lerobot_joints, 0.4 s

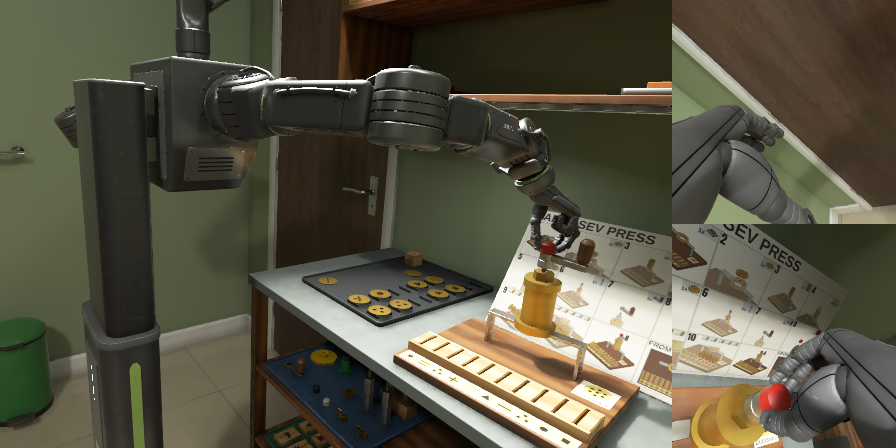R joints 106 83 -113 94 62 -58 55, 509 -535 1093, -2 0 -100, 82 -57 -1, 22, tips 12 20 105, 21 55 105, 5 55 106, -8 36 47, -18 35 43. L joints 116 130 -85 117 76 -64 10, 294 608 1241, 31 14 -94, -85 -40 -34, 81, tips 13 10 103, 18 -89 104, 3 -90 105, -11 -90 102, -24 -88 86. Torso joints 845. Base. Camera -287 -917 1304, 60 76 -24, 79 -60 6
{"right_j1.pos": 105.8, "right_j2.pos": 83.2, "right_j3.pos": -113.5, "right_j4.pos": 93.6, "right_j5.pos": 61.8, "right_j6.pos": -58.4, "right_j7.pos": 55.0, "right_grip.pos": 28, "right_thumb_x.pos": 12.2, "right_thumb_y.pos": 20.2, "right_thumb_z.pos": 104.5, "right_index_x.pos": 20.7, "right_index_y.pos": 54.7, "right_index_z.pos": 105.5, "right_middle_x.pos": 4.8, "right_middle_y.pos": 55.4, "right_middle_z.pos": 105.5, "right_ring_x.pos": -8.1, "right_ring_y.pos": 35.8, "right_ring_z.pos": 46.9, "right_little_x.pos": -18.5, "right_little_y.pos": 35.4, "right_little_z.pos": 42.8, "left_j1.pos": 115.9, "left_j2.pos": 129.8, "left_j3.pos": -84.8, "left_j4.pos": 117.1, "left_j5.pos": 76.4, "left_j6.pos": -63.7, "left_j7.pos": 10.1, "left_grip.pos": 100, "left_thumb_x.pos": 12.6, "left_thumb_y.pos": 10.4, "left_thumb_z.pos": 103.3, "left_index_x.pos": 17.7, "left_index_y.pos": -89.1, "left_index_z.pos": 104.2, "left_middle_x.pos": 3.3, "left_middle_y.pos": -89.5, "left_middle_z.pos": 105.2, "left_ring_x.pos": -10.5, "left_ring_y.pos": -90.1, "left_ring_z.pos": 102.1, "left_little_x.pos": -23.7, "left_little_y.pos": -87.9, "left_little_z.pos": 85.7, "t1.pos": 845.3, "forward.pos": 0.0, "left.pos": 0.0, "turn_left.pos": 0.0}

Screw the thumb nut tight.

{"right_j1.pos": 100.9, "right_j2.pos": 82.9, "right_j3.pos": -108.9, "right_j4.pos": 76.3, "right_j5.pos": 111.8, "right_j6.pos": -50.1, "right_j7.pos": -32.5, "right_grip.pos": 41, "right_thumb_x.pos": 12.2, "right_thumb_y.pos": 16.8, "right_thumb_z.pos": 104.5, "right_index_x.pos": 20.4, "right_index_y.pos": 62.0, "right_index_z.pos": 105.4, "right_middle_x.pos": 4.7, "right_middle_y.pos": 62.5, "right_middle_z.pos": 105.1, "right_ring_x.pos": -8.1, "right_ring_y.pos": 34.2, "right_ring_z.pos": 51.0, "right_little_x.pos": -18.5, "right_little_y.pos": 34.8, "right_little_z.pos": 45.4, "left_j1.pos": 115.9, "left_j2.pos": 129.8, "left_j3.pos": -84.8, "left_j4.pos": 117.1, "left_j5.pos": 76.3, "left_j6.pos": -63.7, "left_j7.pos": 10.2, "left_grip.pos": 100, "left_thumb_x.pos": 12.6, "left_thumb_y.pos": 10.4, "left_thumb_z.pos": 103.3, "left_index_x.pos": 17.7, "left_index_y.pos": -89.1, "left_index_z.pos": 104.2, "left_middle_x.pos": 3.3, "left_middle_y.pos": -89.5, "left_middle_z.pos": 105.2, "left_ring_x.pos": -10.5, "left_ring_y.pos": -90.1, "left_ring_z.pos": 102.1, "left_little_x.pos": -23.7, "left_little_y.pos": -87.9, "left_little_z.pos": 85.7, "t1.pos": 845.3, "forward.pos": -0.1, "left.pos": -0.1, "turn_left.pos": 0.0}
